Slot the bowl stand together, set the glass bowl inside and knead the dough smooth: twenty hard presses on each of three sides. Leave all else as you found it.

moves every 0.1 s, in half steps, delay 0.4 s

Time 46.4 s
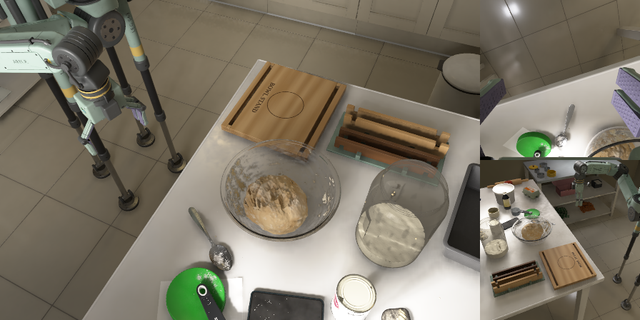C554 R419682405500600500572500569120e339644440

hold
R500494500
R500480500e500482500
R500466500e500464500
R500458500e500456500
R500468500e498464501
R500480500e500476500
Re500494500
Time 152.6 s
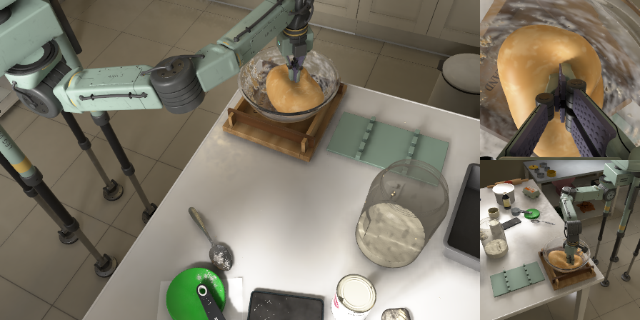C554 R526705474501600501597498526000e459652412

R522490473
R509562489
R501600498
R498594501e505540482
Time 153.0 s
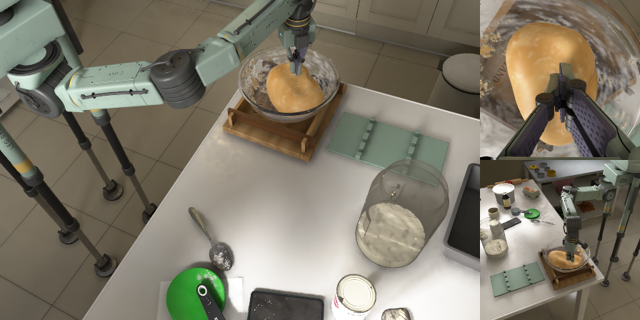C554 R527695472500600500596500526000e459648415

R498566499
R501536498
R502490499
R503444495
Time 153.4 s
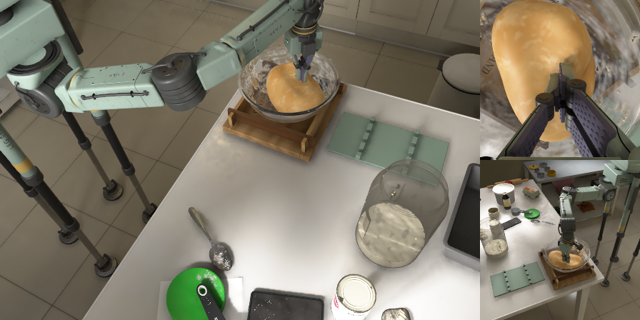C554 R530702469500600500596500526000e459652413

R509426474e493462510
R516430454
R512490463
R505560488
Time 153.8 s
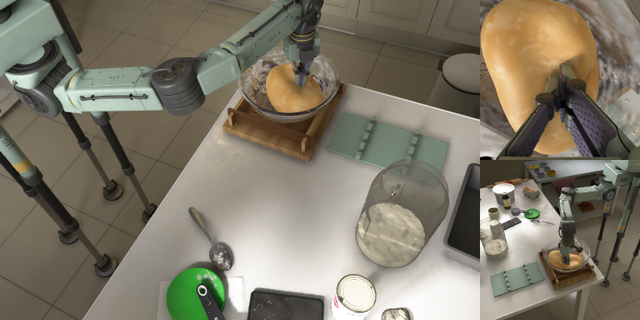C554 R530703469501600500596499526000e459653412

R502598499
R500592500e503538482
R498566499
hold
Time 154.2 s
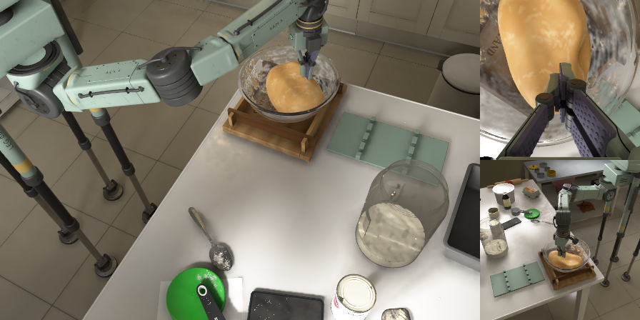C554 R532693462500600500597500526000e458648413

R501538498
hold
R501532498
R503500497
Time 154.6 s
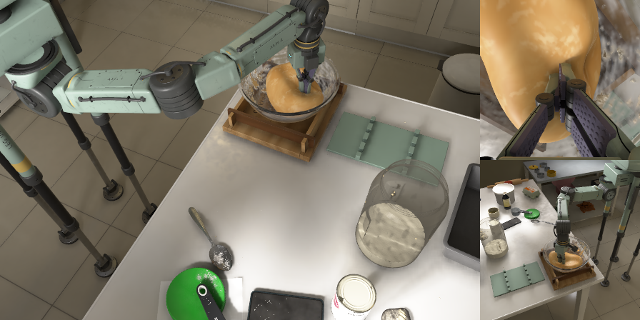C554 R532706462501600500596498526000e459654410

R503452497
R503428481
R503420458e488458495
R501470460
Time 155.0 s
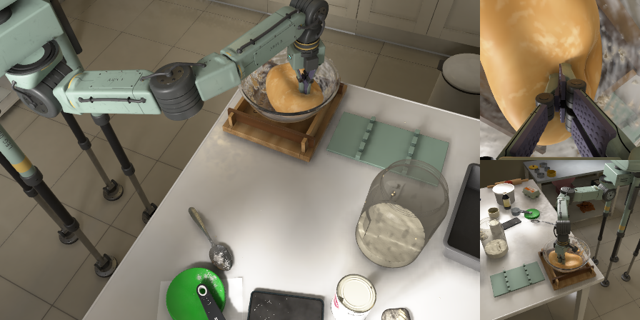C554 R532706462501600501596499527000e459654409

R501542481
R499590498
R500594500
R498568501e504528491
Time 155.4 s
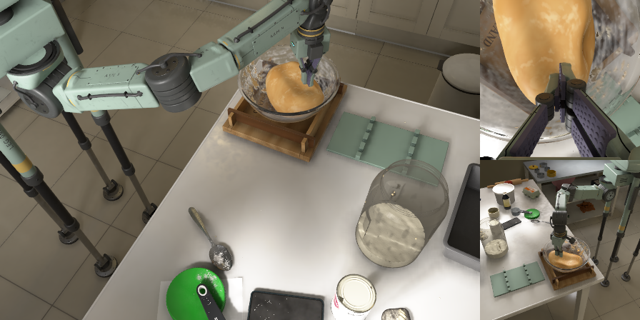C554 R533692456500600500597499526000e457648410

hold
R503506495
R501458496
R487436489
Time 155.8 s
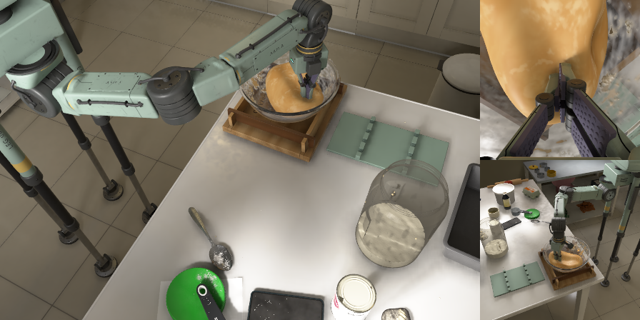C554 R532705456501600500596499526000e458654406

R468430484e481460476
R469472486e484476471
R486542496e496514478
R499590498e503540482
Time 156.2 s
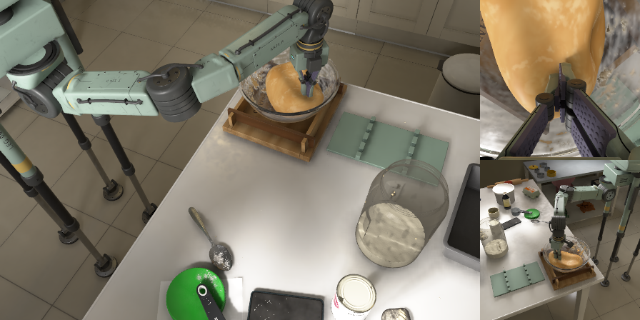C554 R532700455500600500596500526000e457652407

R502594499e507546488
R499572498e504532491
Re502524493
R501510496
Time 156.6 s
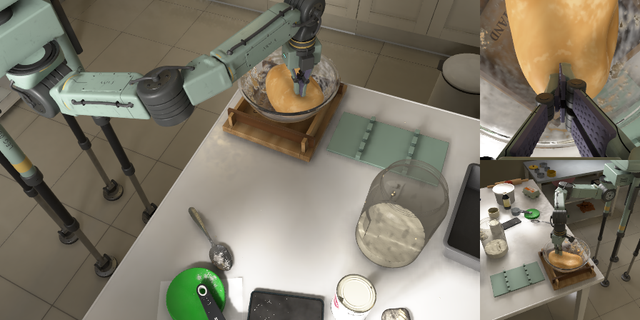C554 R528700453500600500596500526000e454649401

R499462496
R488436510e497466511
R473432528e492458508
R473472530
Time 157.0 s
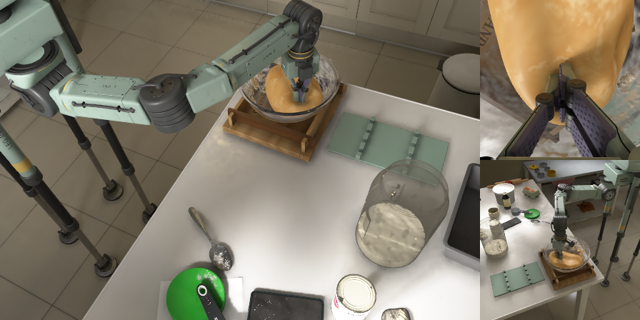C554 R528706454501600500596499527000e455653400

R488542516
R501588502
R501592498e505540488
R499566498
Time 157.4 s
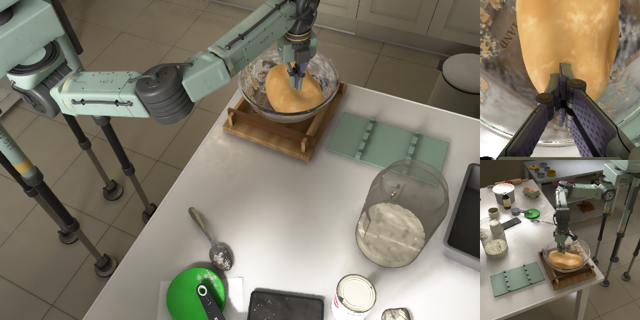C554 R524693457500600500596499526000e454647401

hold
R501508496
R499460498
R492436517
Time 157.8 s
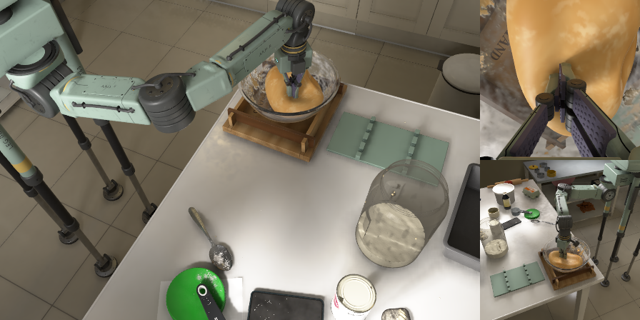C554 R523706458501600501596499526000e455652400

R483430542e502460529
R483472542
R493542521
R501588502
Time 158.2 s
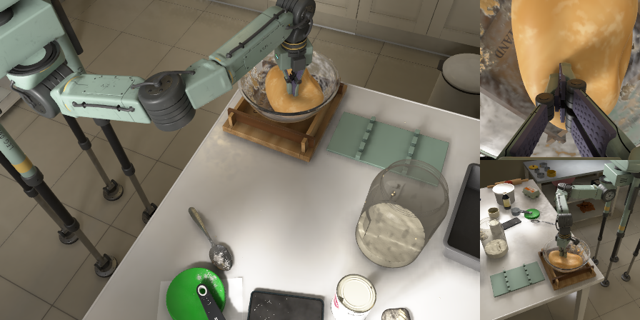C554 R523701458500600500597500526000e454651400

R501592498e504540486
R499564498
hold
R501508498
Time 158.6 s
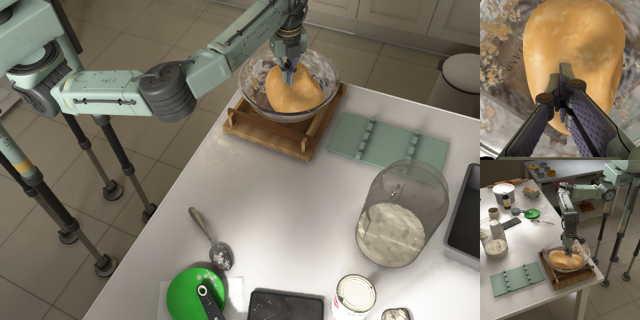C554 R521701465500600500596500526000e455649403

R499460498
R498436515e500466523
R497428540e506460542
R497472540
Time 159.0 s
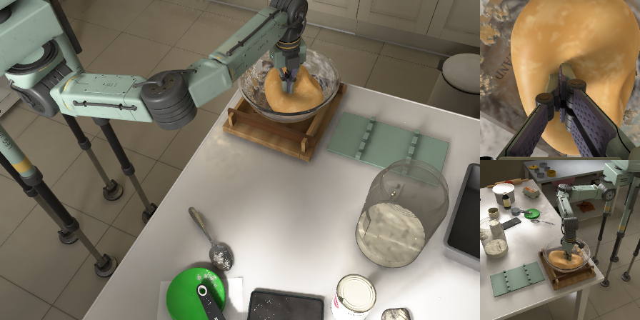C554 R521707465501600501597499526000e456653402

R499542519
R502586501
R501592498e507542488
R498566501e504526493
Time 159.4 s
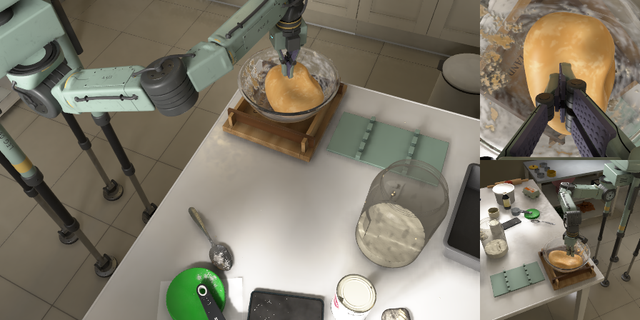C554 R520694470500600500596500526000e456647406

R498550501
hold
hold
R498492501
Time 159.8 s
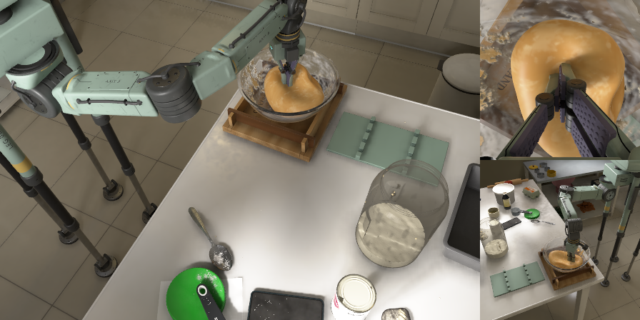C554 R520707471501600501597499526000e457652406

R502450499
R515434496e498466521
R526436495
R520492496
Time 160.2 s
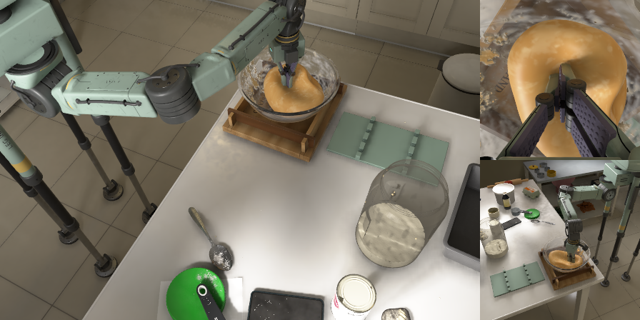C554 R520707471501600501597498526000e457653406

R508558498
R501590498
R500584500e505536488
R498560501
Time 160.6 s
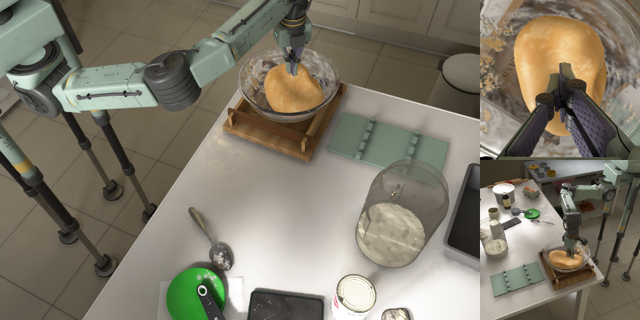C554 R524694471500600500597500526000e457647410

R500538500
R500494500
R501452496
R509434474e493466506
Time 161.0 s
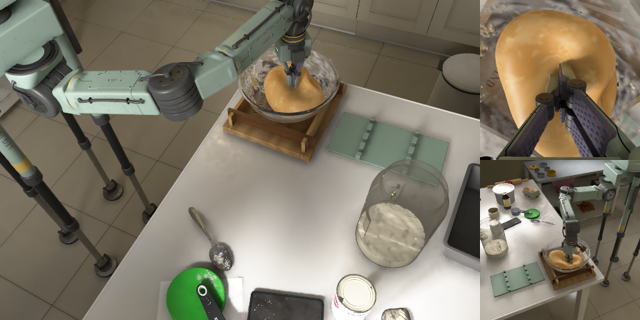C554 R524707470501600501596499526000e458653408

R514438454
R511492464
R505556488
R502588499e507540488
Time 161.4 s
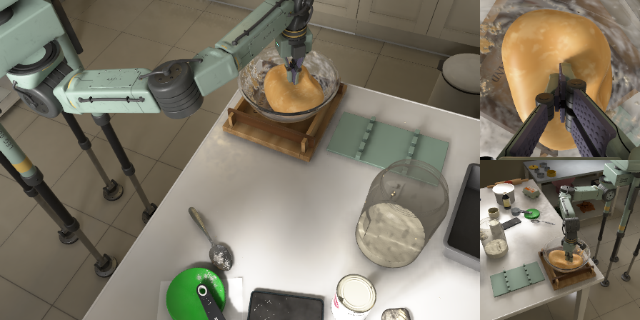C554 R525701469500600501596500526000e458651409

R498584501e506534490
R498554499
R499534498
R501492498
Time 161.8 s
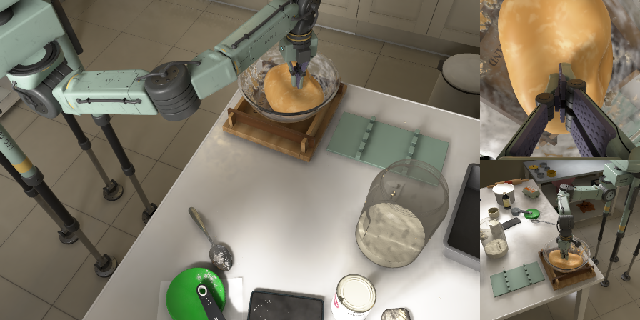C554 R527703463500600500596500526000e457651406

R500450494
R507432473e495468504
R514438454e490468494
R511494466e495494489
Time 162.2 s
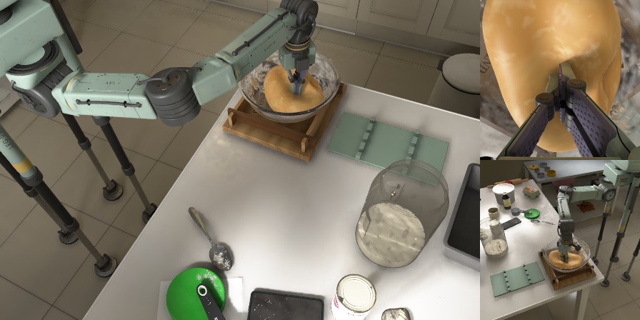C554 R527707464501600501596499526000e457654405

R505556488e503524487
R500588500e507540488
R498582501e505538488
R498558499
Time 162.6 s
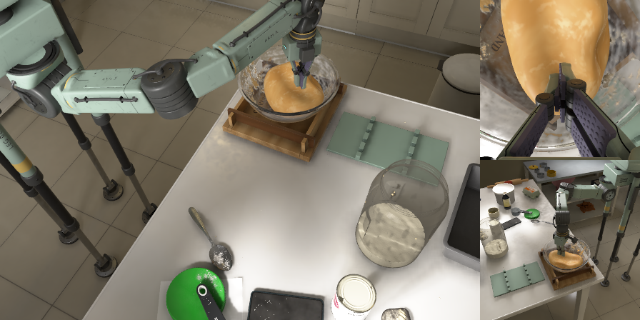C554 R528695457500600500597500526000e456648405

R501538496
R501494496
R501452498
R516436504
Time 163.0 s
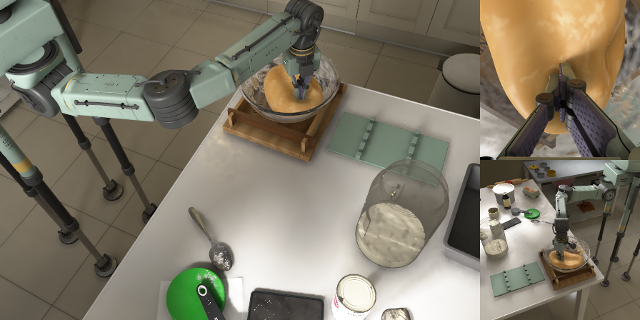C554 R529707457501600500596498526000e456653403

R526438511
R520494511e508492529
R507554504
R502584499
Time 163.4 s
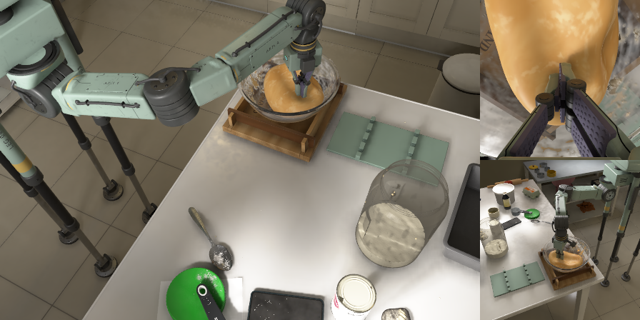C554 R529701457500600500596500526000e456652404

R500578500
R499558498
R501536498
R503494497e502490508
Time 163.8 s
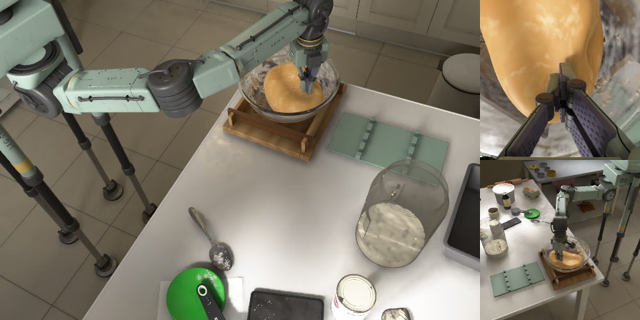C554 R533703459500600500596500526000e458651409

R502452501e498470515
R498436523e502466531
R493440548
R492492540
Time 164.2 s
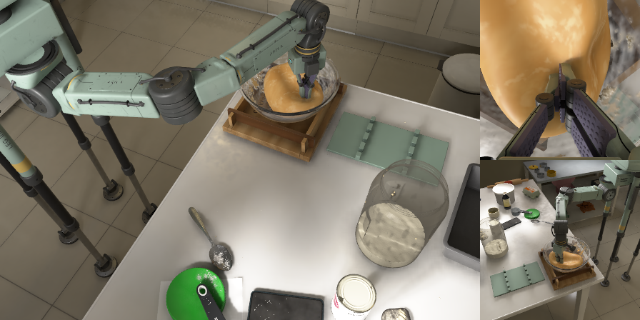C554 R532707459501600500596499527000e458655407

R497554513
R501586498
R501580498e505532488
R500556500
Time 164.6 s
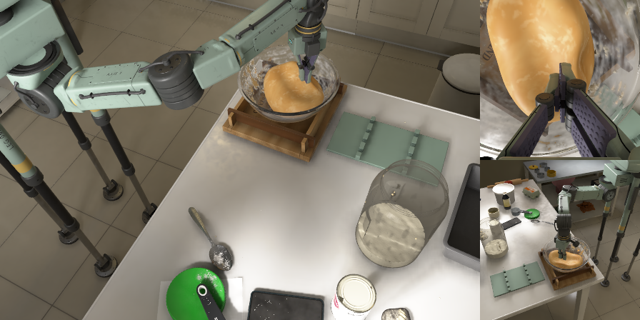C554 R532695465500600500596500526000e458649413

hold
hold
hold
R504490499
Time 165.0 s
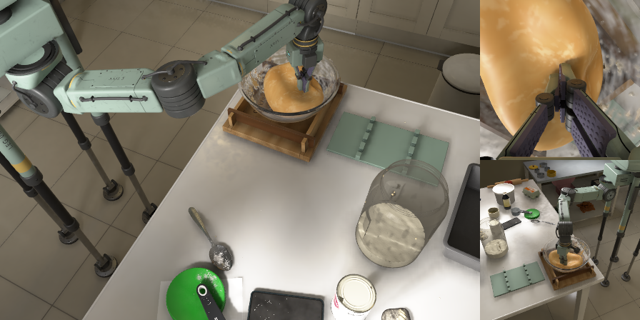C554 R531707466501600501596499526000e459654411

R498448501
R475434515
R454438530e488460493
R465494522
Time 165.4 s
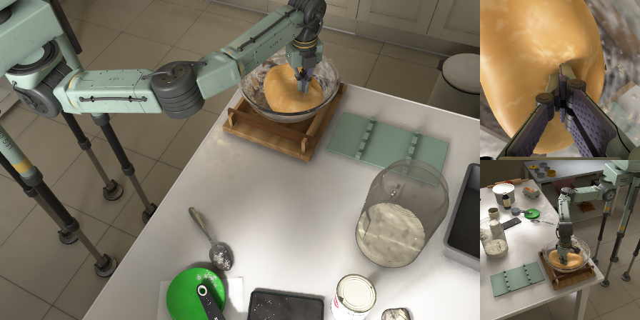C554 R531707466501600501596499526000e459654411

R488554508
R501586498
R500582500
R499556502e503522495
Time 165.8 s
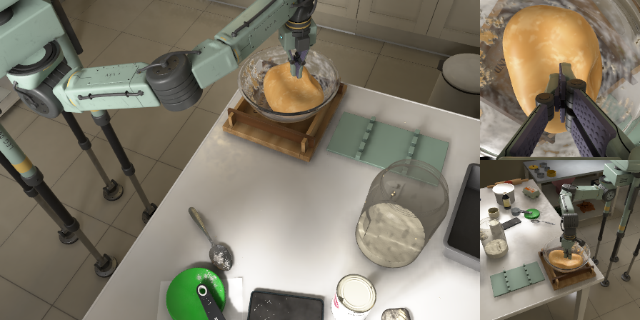C554 R525695470501600500596499526000e458648411

R501534502
R500492500
R497450497
R488432472
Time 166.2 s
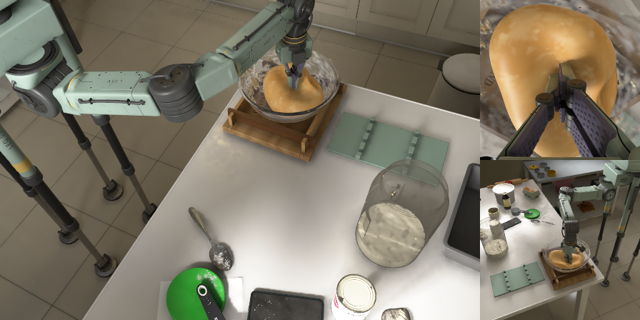C554 R525708469501600501597499526000e458654408

R477440448e476464459
R482494457e483488461
R494554485e498522480
R502586499e505538488
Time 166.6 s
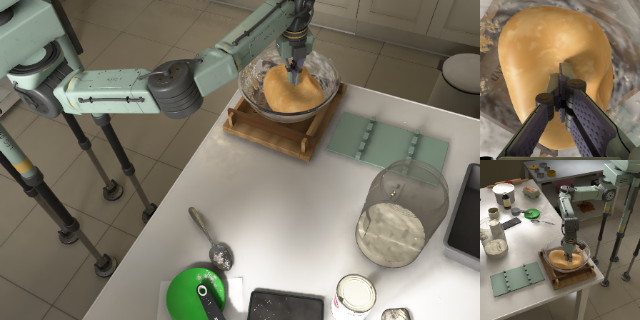C554 R524701469500600501596500526000e458652409

R502580499
R499554498
R499536498
R499494498
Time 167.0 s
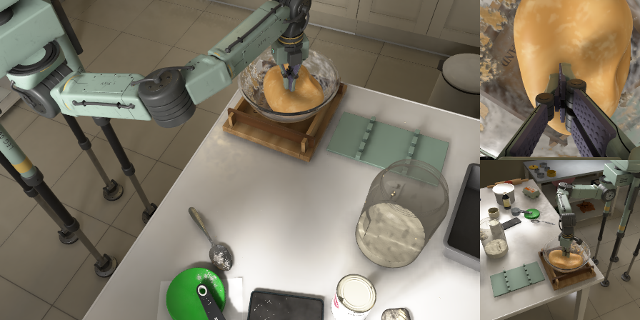C554 R522704462500600500596500526000e455650401

R503452497
R519436503e504468530
R532438512
R524494510
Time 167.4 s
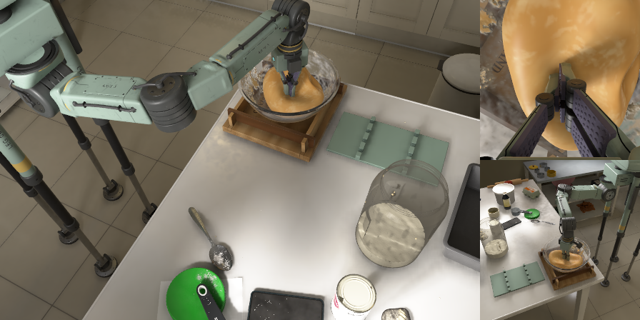C554 R522707462501600500596499526000e455653401

R511554503
R502584499
R500580500e503534487
R498552501
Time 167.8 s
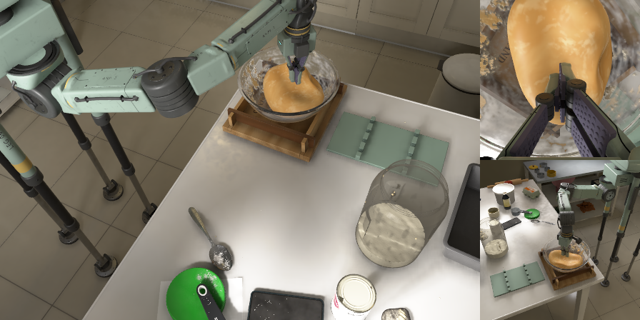C554 R526695463500600500596500526000e456648406

R499536498
hold
hold
R497490497
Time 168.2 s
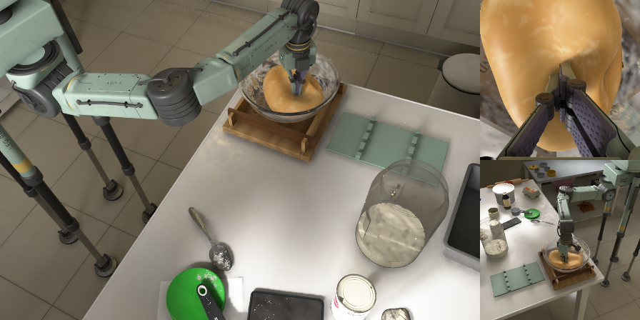C554 R527708464501600501596499526000e457654405

R499452496499500502540
R498438499499500502540e494466510
R494438500500500500540e493464506
R489448497499500498540
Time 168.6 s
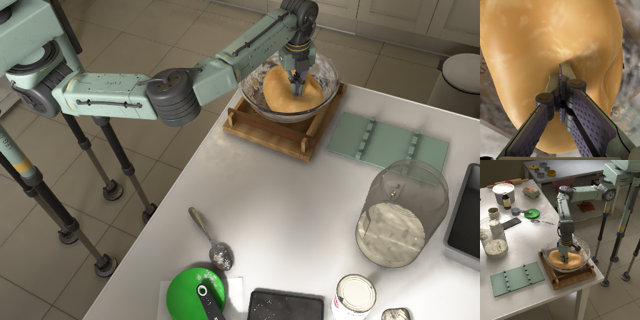C554 R527708464501600501596499526000e457654405

R484462494499500498540
R479470493501500498540
R475478493502500499540
R473486491502500499540
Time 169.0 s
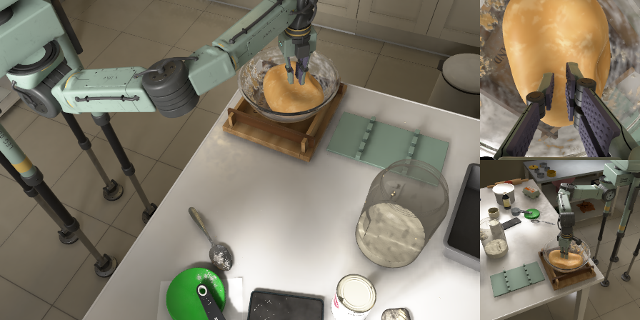C554 R526696463501600500596499526019e456648407

R473490491499500498540
R472492489499500498540
R471490492502500499537
R470492490502500499500e482490474
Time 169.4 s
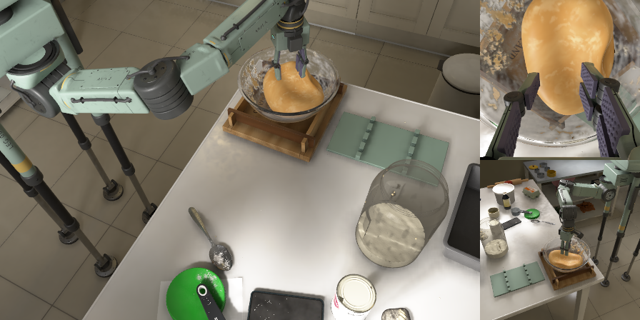C554 R521690462502600501596498526054e454645402

R470492490e481486476
R471492492499500498500
R473492491
R484496494
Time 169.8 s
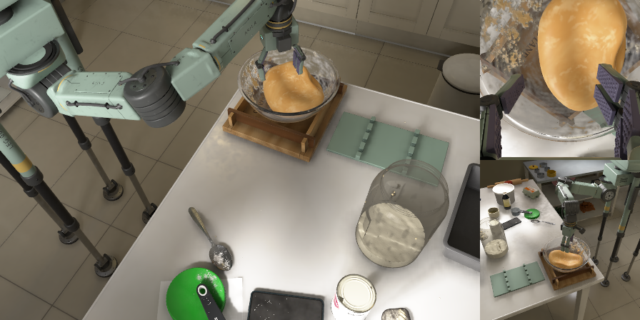C554 R514688460504600501596496527090e450643396

hold
hold
hold
R497518505500510500500
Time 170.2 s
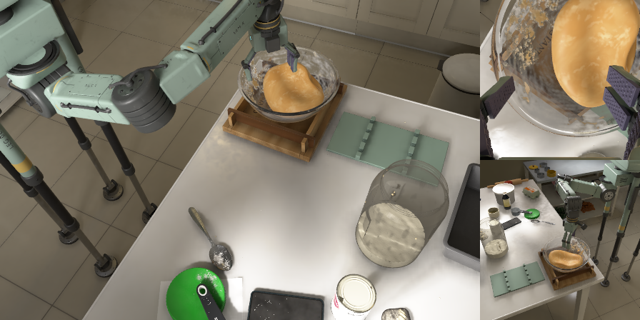C554 R509686458506600501596494526105e446641391

R496538507501520498500
R496550509501522496500
R498552509502520493500
R508554506503512487500e496514485
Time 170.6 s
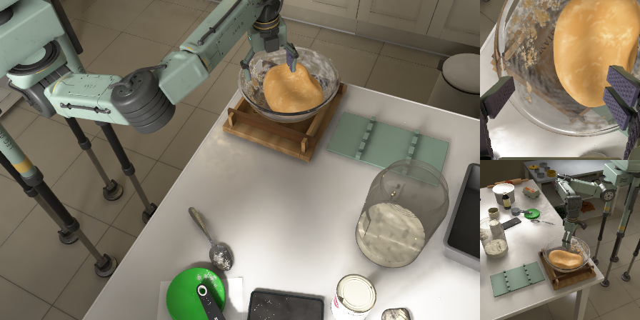C554 R508686458505600501597495526105e446641390

R517550501502504479500
R521542500502500470500
R523532502503500466500
R528524503505500465500
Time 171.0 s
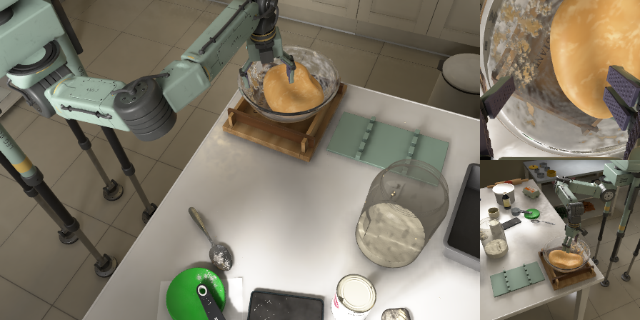C554 R508697460510600501599490511105e446645389

R530520504505500465500
R526516503504498470500
R519512503502500479460e493504490
R509508502502500491460
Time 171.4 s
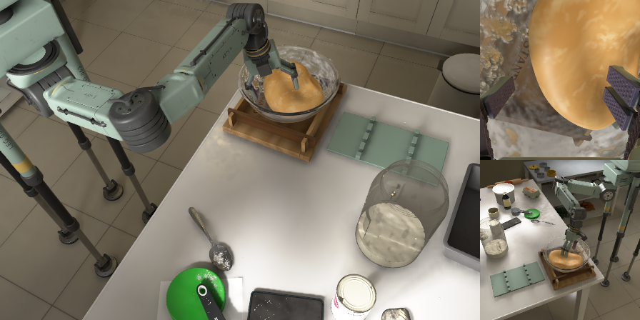C554 R513706460531595503594469509105e444647384

R502506499500500500460
R498506499499500502460
R498506499499500502460
R498506499499500502460
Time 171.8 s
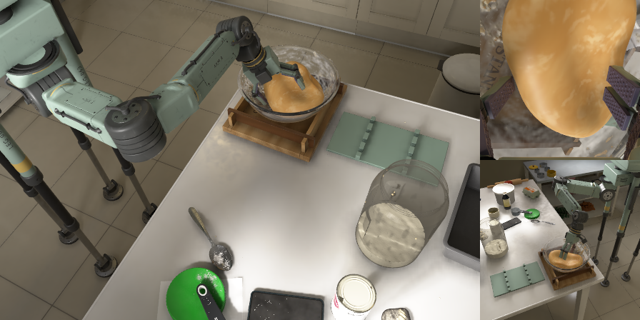C554 R517709461548587505587451509103e442650380

R498506499501502504490
R498508499501502504490
R498510499499500504490
R496510499499500504490
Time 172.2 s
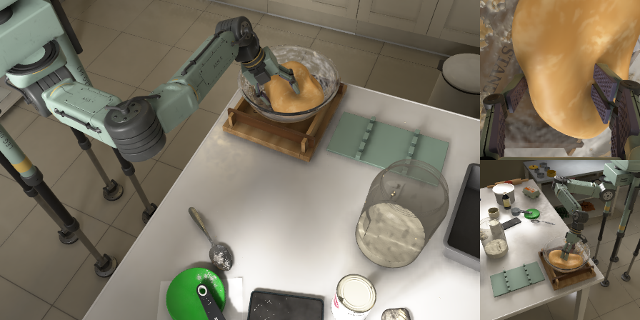C554 R516709461546589505588454510075e441649380

R493512498500502506490
R491514498500502508490
R491516498500500508490
R489518497498500509490
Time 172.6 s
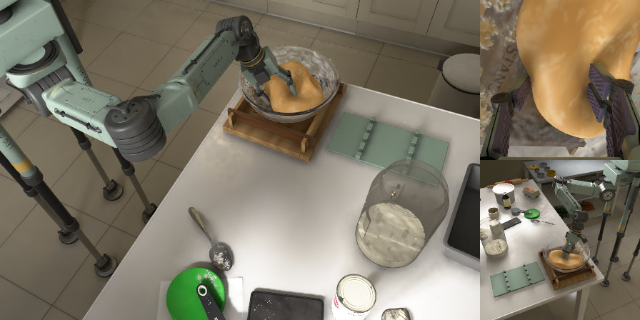C554 R515709460544590504589456510066e442649380

R487520497498502509490
R487520497499502511490
R487522497499500513490
R489522497499500511490
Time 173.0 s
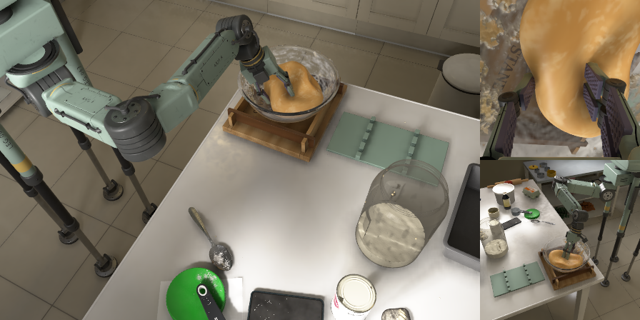C554 R514709460543590505590457510057e442649380

R491522498498502509490
R491522498498502509490
R491522498499500511490
R491522498499500511490
